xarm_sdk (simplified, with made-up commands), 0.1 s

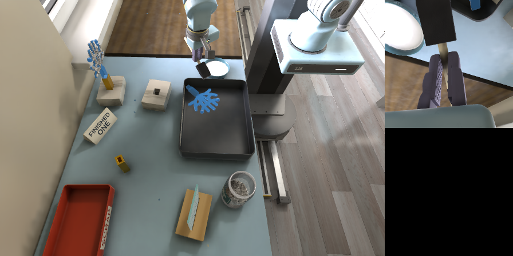R 282 -489 115, -1 -2 -100, 61 -80 0, 9. Base. Camera 865 -497 614, -51 0 -86, -2 100 1
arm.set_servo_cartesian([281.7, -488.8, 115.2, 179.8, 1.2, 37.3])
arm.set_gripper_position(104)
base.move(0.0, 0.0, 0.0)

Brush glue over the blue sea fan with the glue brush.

arm.set_servo_cartesian([235.5, -463.6, 112.3, 180.3, 2.3, 40.1])
arm.set_gripper_position(0)
